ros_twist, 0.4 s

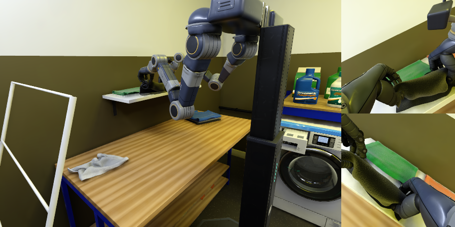R 591 -111 1175, -7 18 -98, 99 11 -5, 14, tips 16 32 124, 21 61 125, 4 61 125, -13 57 122, -28 58 109. L 587 37 1237, 42 -28 -86, -89 5 -46, 20, tips 16 -29 124, 21 -64 125, 4 -65 125, -12 -60 122, -28 -61 109. Base. Camera -287 820 1354, 63 -72 -28, -76 -65 -3

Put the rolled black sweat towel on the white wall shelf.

right_twist: {linear: {x: 0.007, y: 0.001, z: 0.001}, angular: {x: 0.00, y: 0.00, z: 0.00}}
right_gripper: {position: 0.000}
right_thumb: {thumb_x: 0.000, thumb_y: -0.005, thumb_z: 0.003}
right_index: {index_x: 0.000, index_y: 0.002, index_z: 0.002}
right_middle: {middle_x: 0.000, middle_y: 0.003, middle_z: 0.003}
right_ring: {ring_x: 0.000, ring_y: -0.003, ring_z: 0.000}
right_little: {little_x: -0.001, little_y: -0.003, little_z: 0.000}
left_twist: {linear: {x: 0.000, y: 0.000, z: 0.000}, angular: {x: 0.00, y: 0.00, z: 0.00}}
left_gripper: {position: 0.019}
left_thumb: {thumb_x: 0.000, thumb_y: 0.000, thumb_z: 0.000}
left_index: {index_x: 0.000, index_y: 0.000, index_z: 0.000}
left_middle: {middle_x: 0.000, middle_y: 0.000, middle_z: 0.000}
left_ring: {ring_x: 0.000, ring_y: 0.000, ring_z: 0.000}
left_little: {little_x: 0.000, little_y: 0.000, little_z: 0.000}
cmd_vel: {linear: {x: 0.000, y: 0.000}, angular: {z: 0.000}}
